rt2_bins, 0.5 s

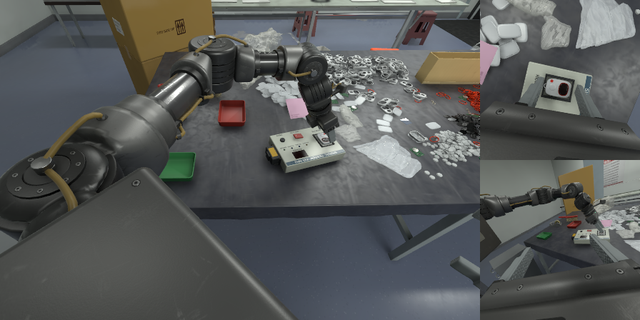R 447 -117 1002, 8 99 -7, 100 -9 -4, 110. L 715 231 828, 41 -23 -88, -49 -87 0, 61. Camera 106 54 1335, 47 45 -76, 69 -72 0

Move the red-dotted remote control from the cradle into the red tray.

0 128 128 128 128 128 128 0 128 129 115 127 129 128 113
